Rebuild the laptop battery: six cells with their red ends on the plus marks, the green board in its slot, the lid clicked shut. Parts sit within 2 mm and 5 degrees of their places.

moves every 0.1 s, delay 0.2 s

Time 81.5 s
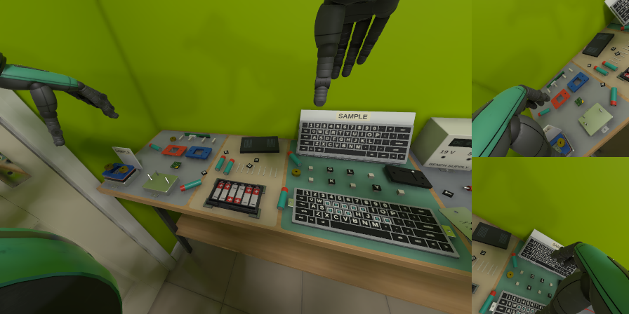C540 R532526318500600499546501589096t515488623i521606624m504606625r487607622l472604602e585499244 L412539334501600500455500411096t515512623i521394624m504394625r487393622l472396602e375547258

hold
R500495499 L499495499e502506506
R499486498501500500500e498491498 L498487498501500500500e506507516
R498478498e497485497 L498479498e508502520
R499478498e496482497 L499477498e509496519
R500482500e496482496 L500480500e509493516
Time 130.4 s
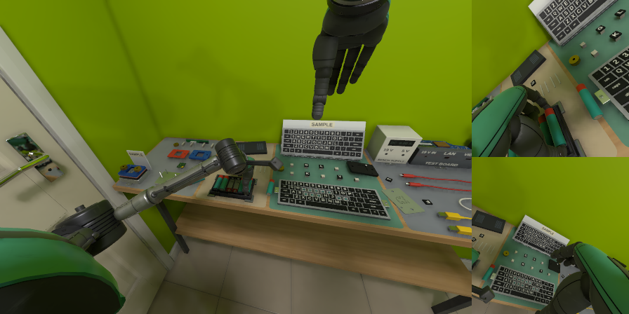C537 R535529324500600499547501588096t515488623i521606624m504606625r487607622l472604602e586504248 L502607350500600500473500404041t515491625i515414625m506455563r490458556l478458551e416579300

Lt500507500i500496500m500500502r500500501l500501501
Lt500508500i500496500m500501506r500502503
Lt500509500i500498501r500501506l500502505
Lt500510499m500500506
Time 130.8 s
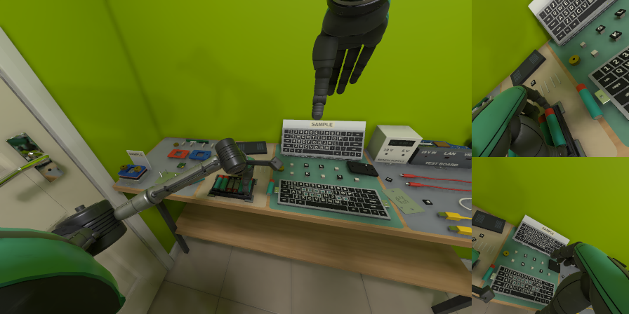C537 R535529324500600499547501588096t515488623i521606624m504606625r487607622l472604602e586504248 L502607350500600500473500404044t515491625i515410625m506455564r490458557l478459551e416579300

L500499498t500512499i501500500m500500506r500500503
L500490498t500515499i500498500r500500502l501500504
L499482496t500516498m500500503r500500502l501500504
L496485485t500509499i500498500r500500502l501501502
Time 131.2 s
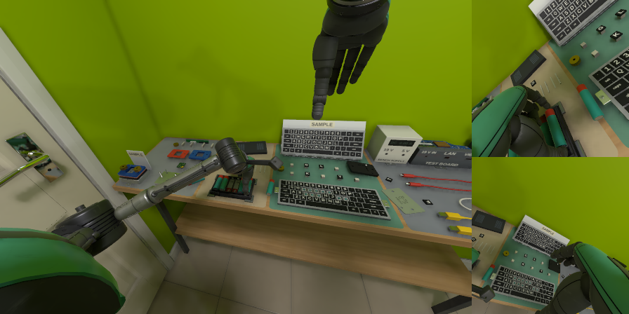C537 R535529324500600499547501588096t515488623i521606624m504606625r487607622l472604602e586504248 L502606350500600500473500404045t515493625i515409626m506456572r490460562l478461556e416579300

L493494474t500497500r500500502l500500501
L492500469t500494501r500500502
L493502471
L495503481
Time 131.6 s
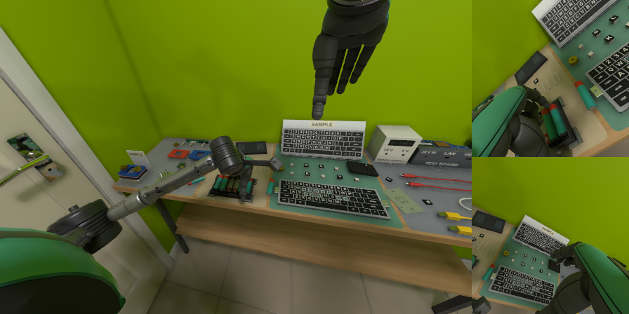C537 R535529324500600499547501588096t515488623i521606624m504606625r487607622l472604602e586504248 L500602343500600500473500404058t515504624i515406626m506456574r490460565l479461559e414578300

L498503492
Lt500499500
hold
hold
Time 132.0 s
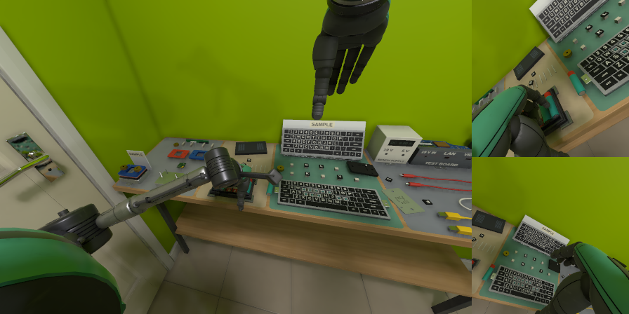C537 R535529324500600499547501588096t515488623i521606624m504606625r487607622l472604602e586504248 L498603336500600500473500404055t515501624i515406626m506456574r490460566l479461559e410578297

hold
L500501499
L500504499
L500506500
L500507500
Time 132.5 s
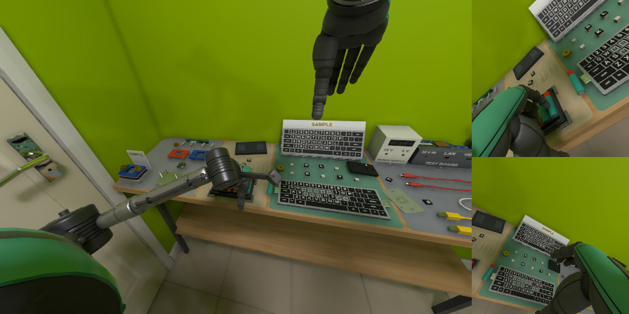C537 R535529324500600499547501588096t515488623i521606624m504606625r487607622l472604602e586504248 L498603336500600500473500404054t515500624i515406626m506456574r490460566l479461559e410578297

L500507500
L499507500
L499510500
L499512500
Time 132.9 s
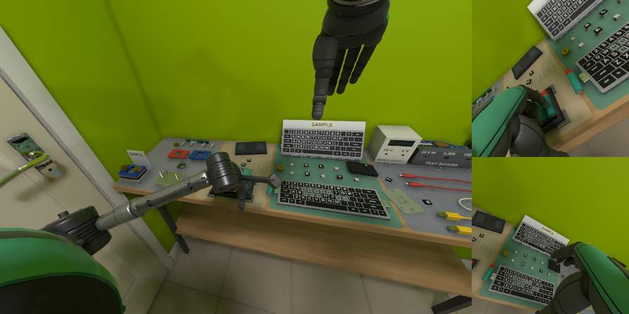C537 R536529324500600499547500588096t515488623i521606624m504606625r487607622l472604602e586504248 L499605336500600501473501404054t515500624i515406625m506456574r490460566l479461559e410579296

L499512500
L499512501497500501500
Li502501500
hold
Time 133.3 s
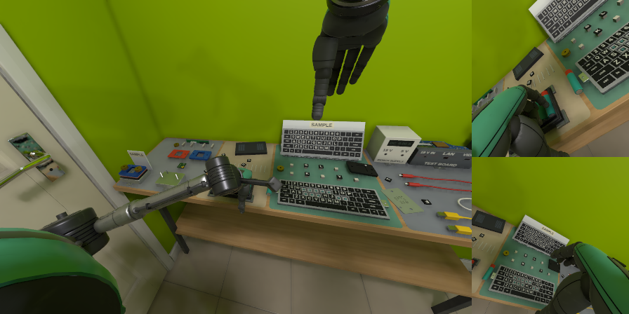C537 R536529324500600500547500588096t515488623i521606624m504606625r487607622l472604602e586504249 L499606337501600503473504404054t515500624i514406625m506456574r490460566l479461559e409579296

hold
L499504501495502502500i503501501
L499498501495506502500
L500495502497511502500
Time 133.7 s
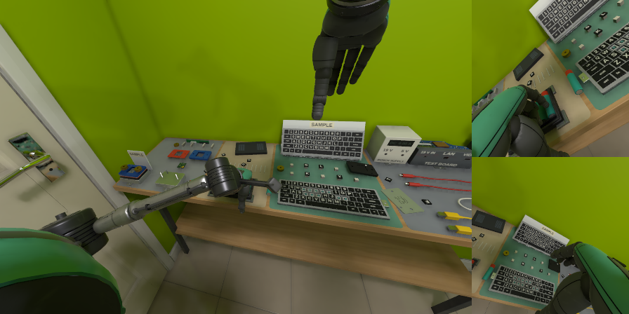C537 R536529324500600500547500588096t515488623i521606624m504606625r487607622l472604602e586504249 L499606336501600504473504404054t515500624i514406625m506456574r490460566l479461559e409579296

L501493501499516502500
L501492500500518502500i499500500
L501492500500519502500
L501493500500519502500
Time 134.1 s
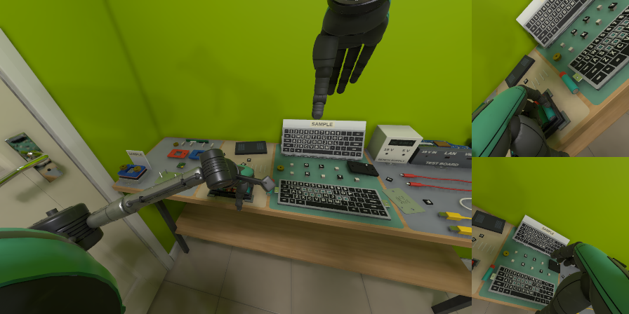C537 R535529324500600499547501588096t515488623i521606624m504606625r487607622l472604602e586504248 L499603336499600502455501410054t515500624i517407626m506456574r490460566l479461559e407576296

L501493501500519502500i499500500
L501494501501519501500
L502494501501519501500
L502494501501519501500
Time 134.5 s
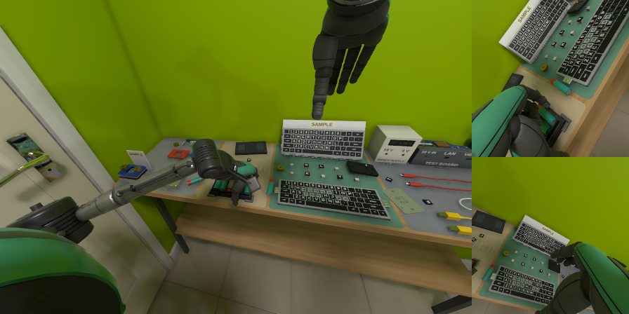C537 R535529324500600499547501588096t515488623i521606624m504606625r487607622l472604602e586504248 L499601337496600503432500427054t515500624i515406625m506456574r490460566l479461559e403571296

L503494501501519501500
L502494502501518501500
L502494502501518501500
L503495502502519501500
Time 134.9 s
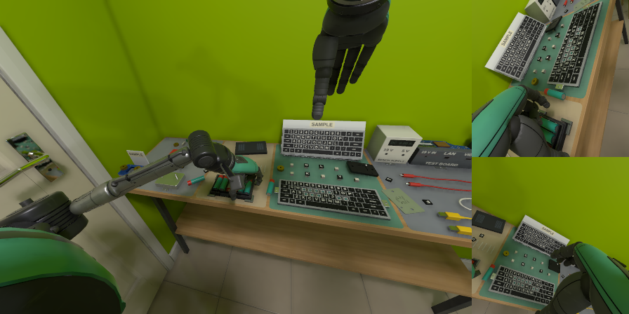C537 R535529324500600499547501588096t515488623i521606624m504606625r487607622l472604602e586504248 L500598337496600506414500449054t515500624i515406625m506456574r490460566l479461559e402568297

L503495502502519501500
L503496502501519500500
L504496503501519500500
L504496503502519500500
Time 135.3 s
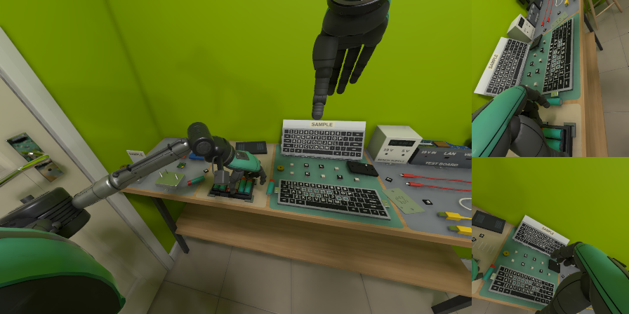C537 R535529324500600499547501588096t515488623i521606624m504606625r487607622l472604602e586504248 L501596338497599510403500475054t515500624i515406625m506456574r490460566l479461559e403566299

L504496503502519500500
L504497504502519500500
L504498504502519500500
L504499503501519500500
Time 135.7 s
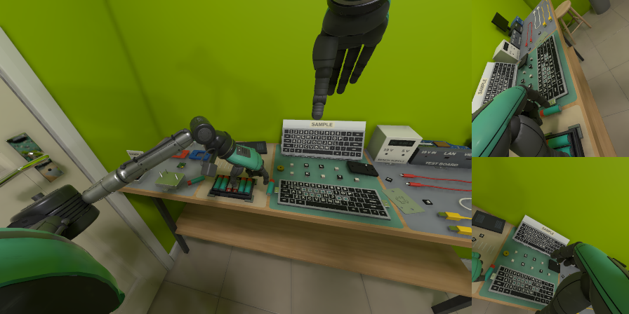C537 R535529324500600499547501588096t515488623i521606624m504606625r487607622l472604602e586504248 L503594340501599513400500503054t515500624i515406625m506456574r490460566l479461559e406567301

L504498503501519500500
L504498504502519500500
L505499504502519500500
L505500504502519499500
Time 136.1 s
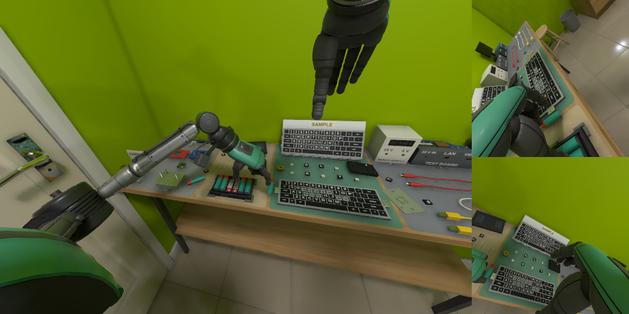C537 R535529324500600499547501588096t515488623i521606624m504606625r487607622l472604602e586504248 L505594341505599515405500531054t515500624i515406625m506456574r490460566l479461559e411569304

L504500505501518499500
L504500505501518499500
L504499504502519499500
L504500504502519499500
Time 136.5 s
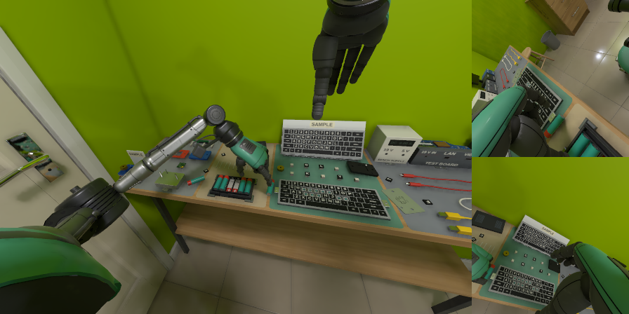C537 R535529324500600499547501588096t515488623i521606624m504606625r487607622l472604602e586504248 L508594343511598515417500556054t515500624i515406625m506456574r490460566l479461559e418570307

L504500504501519499500
L505500504501519499500
L505501504501519499500
L505501504501518499500
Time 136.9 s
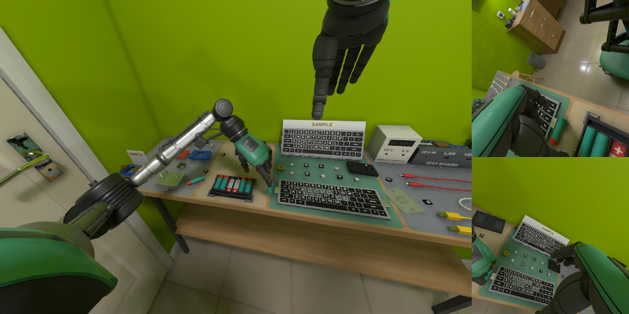C537 R535529324500600499547501588096t515488623i521606624m504606625r487607622l472604602e586504248 L510594345517598513437500578054t515500624i515406625m506456574r490460566l479461559e426570311

L505501505501518499500
L504501505501519499500
L504501504501519498500e516488508
L505502504500519498500e513482509
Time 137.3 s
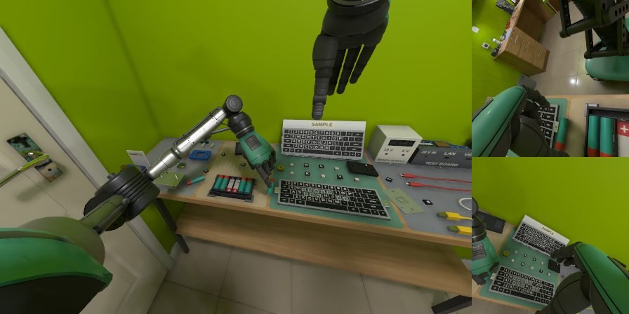C537 R535529324500600499547501588096t515488623i521606624m504606625r487607622l472604602e586504248 L512594347522597509461500592054t515500624i515406625m506456574r490460566l479461559e435568314

L505502504500519499500e514479509
L505502504500519499500e515479507
L504502503500518498500e516481506
L504504502500518498500e517483505
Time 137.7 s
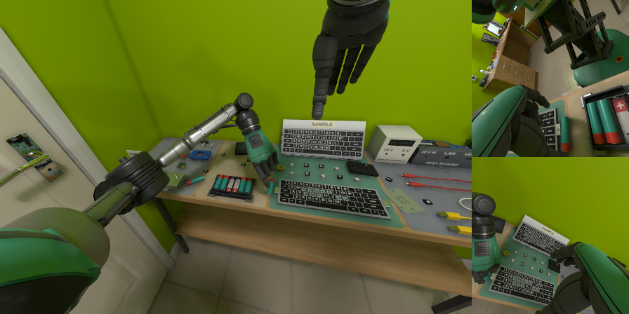C537 R535529324500600499547501588096t515488623i521606624m504606625r487607622l472604602e586504248 L515595348526596503489500599054t515500624i515406625m506456574r490460566l479461559e442561317

L504505502500519498500e519484504
L504504503500518498500e520489502
L503504502500517498500e520494501
L502504501500513499500e516496500
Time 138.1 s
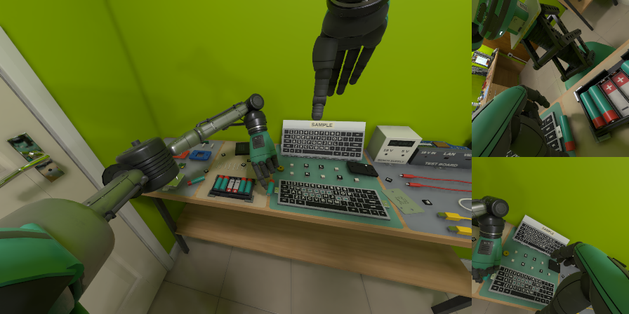C537 R536530324500600499547501588096t515488623i521606624m504606625r487607622l472604602e586504248 L516597349529596495517500599054t515500624i515406625m506456574r490460566l479461559e449554320

L501502500500509500500e511496500
hold
L500500500500501500500
hold
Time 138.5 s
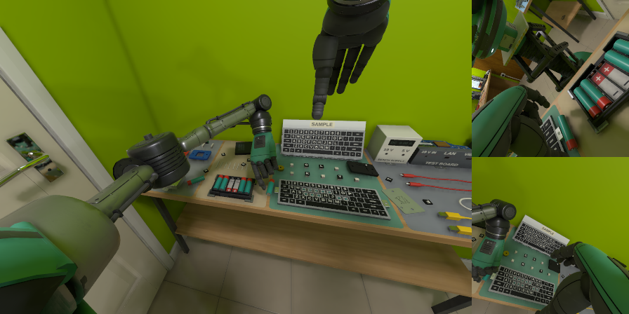C537 R535529324500600499547501588096t515488623i521606624m504606625r487607622l472604602e586504248 L517598349529595489534500594054t515500624i515406625m506456574r490460566l479461559e456551320

hold
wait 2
L502507499
L504514498500501500500
L506518497
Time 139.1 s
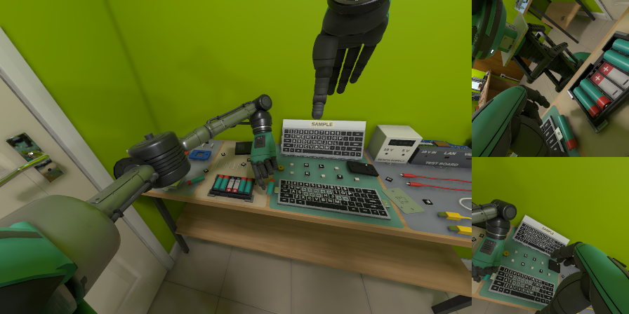C537 R535529324500600499547501588096t515488623i521606624m504606625r487607622l472604602e586504248 L517599350529595489534500594054t515500624i515406625m506456574r490460566l479461559e457551320

L506518498500501500500
L504515498
L503510499t500498500i500502500
L502506499t500492500i500508500
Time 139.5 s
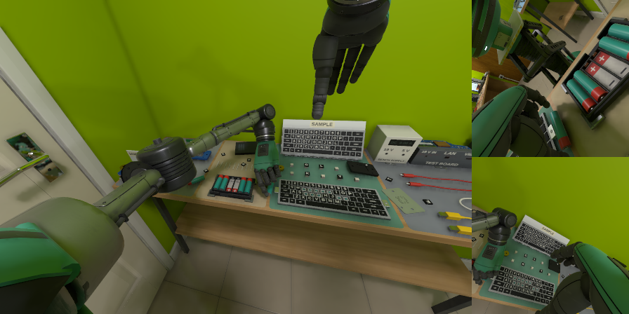C537 R535529324500600499547501588096t515488623i521606624m504606625r487607622l472604602e586504248 L520606348529595488535501594054t515500624i515406625m506456574r490460566l479461559e460554319

Lt500488500i500512500
L500501500t500493500i500505500
Lt500496500i500503500r500500499
Lt501492500i501508500m500500497r500500497l500500498
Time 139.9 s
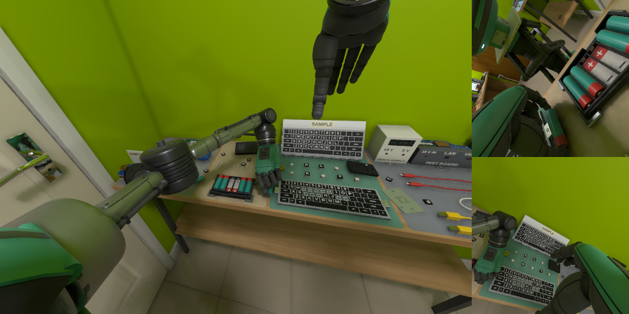C537 R535529324500600499547501588096t515488623i521606624m504606625r487607622l472604602e586504248 L520609348529595489535500594042t515492625i515415625m506456574r490460566l479461559e461555318

L499498500t501487499i501514499l501500497
L498492500m500500497r500500497
L496485501t500485499i501515499m500500497r500500497l501499497
L494479502i501515499m500500497r500500497
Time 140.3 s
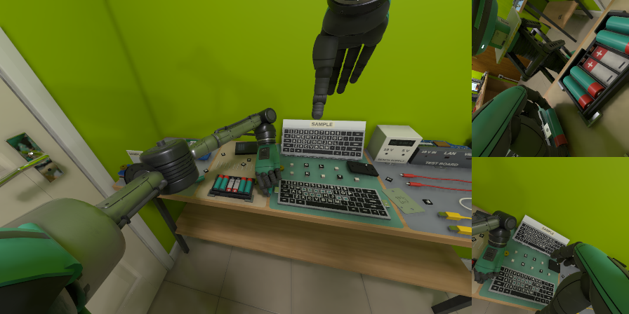C537 R535529324500600499547501588096t515488623i521606624m504606625r487607622l472604602e586504248 L520608348529595489535501594040t515491624i515416625m506456571r490460563l479461557e461555318

L492476502m500500497r500500497l500500498
L493479502m500500497r500500497l500500498e491489502
L496486501e495489502
L498493500t501484499m500500497r500499498l500499498e497493501
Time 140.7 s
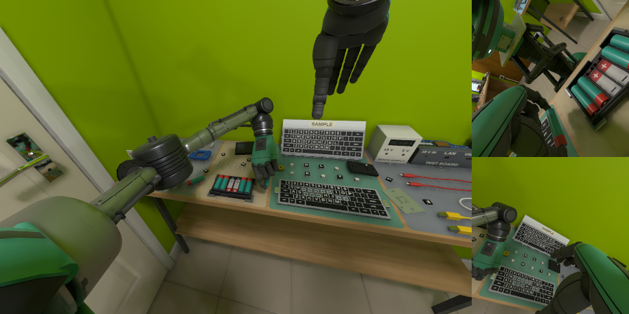C537 R535529324500600499547501588096t515488623i521606624m504606625r487607622l472604602e586504248 L517599349529595489535500594040t515491624i515416625m506456568r490460560l479460554e458552319

hold
L500499500
Lm500499498r499499499l500499499
L500499500500499500500
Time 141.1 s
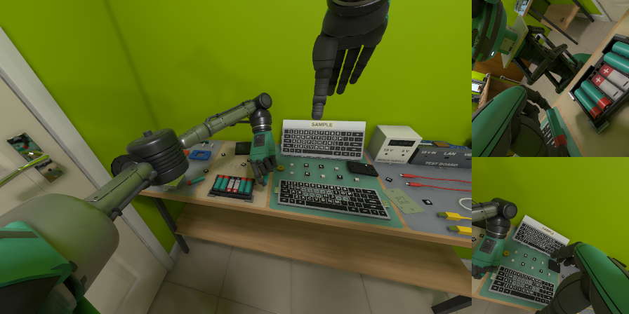C537 R536530324500600499547501588096t515488623i521606624m504606625r487607622l472604602e586504248 L517597349529595489535500594040t515491624i515416625m506456564r491459558l479459552e456549320

L500498500501496500500
L499497500501492501500r500499499
L497496499500487501500
L496496499500483501500
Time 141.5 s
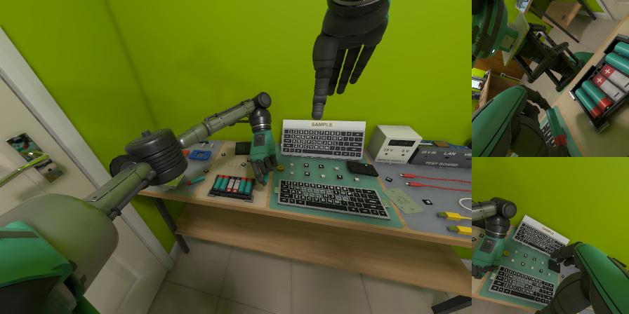C537 R536529324500600499547501588096t515488623i521606624m504606625r487607622l472604602e586504248 L517597350529595491531500595040t515491624i515416625m506455563r490458557l478458551e455550320

L495496500500482501500
L495496500500482502500
L495497499500481502500
L495497499500481502500
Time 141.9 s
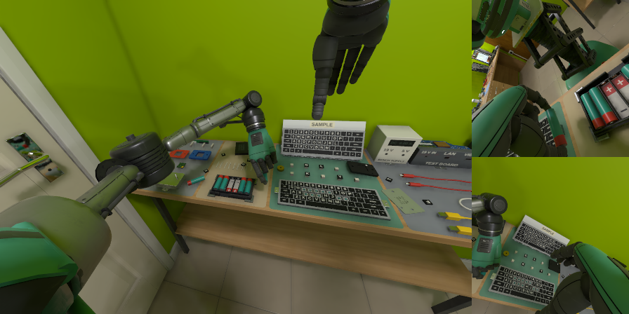C537 R536529324500600499547501588096t515488623i521606624m504606625r487607622l472604602e586504248 L515595350528596498507500600040t515491624i515416625m506455563r490458556l478458551e448551320

L494497500500481501500
L494498500500481501500e477499497
L495498500499481501500e478498496
L495498500499482501500e480499496
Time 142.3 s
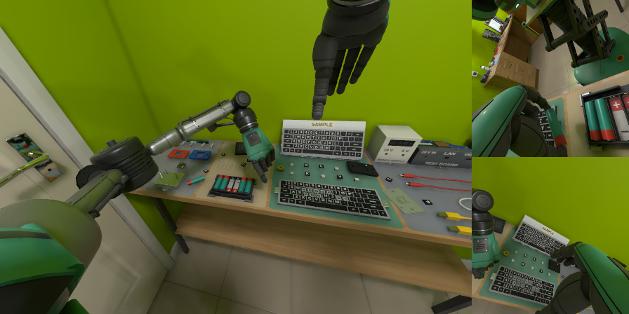C537 R536529324500600499547501588096t515488623i521606624m504606625r487607622l472604602e586504248 L513594350525597506479500598040t515491624i515416625m506455563r490458556l478458551e438552319

L495498500499482502500
L494499500499481502500
L494499500499481501500
L495499499499481501500
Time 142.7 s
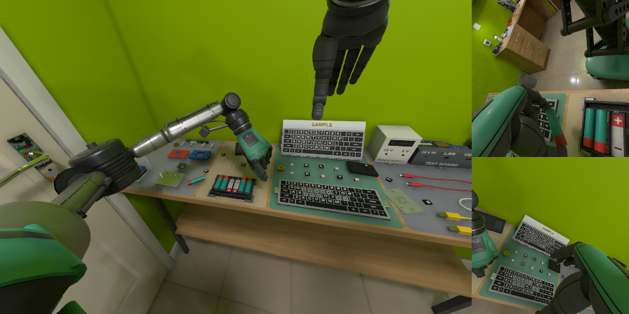C537 R536530324500600499547501588096t515488623i521606624m504606625r487607622l472604602e586504248 L510594351520597511452500588040t515491624i515416625m506455563r490458556l478458551e429552318

L495498500499482501500
L495499500499482501500
L495499500499481501500
L495499500499481501500
